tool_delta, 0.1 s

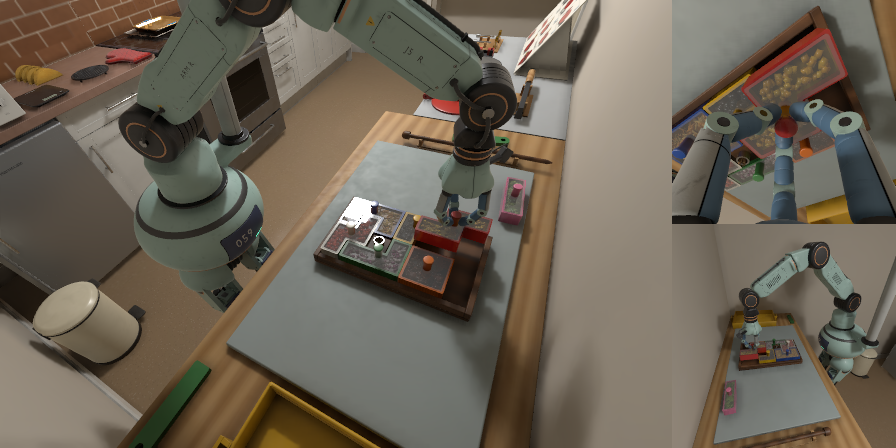R 197 483 440, 1 100 0, -3 0 -100, 11, tips 0 -11 146, 12 7 147, -12 7 146. Base. Camera 609, -7 74 67, 100 10 0

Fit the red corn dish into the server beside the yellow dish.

R500500504500500500489t500519489i475485483m523488485 B500500500
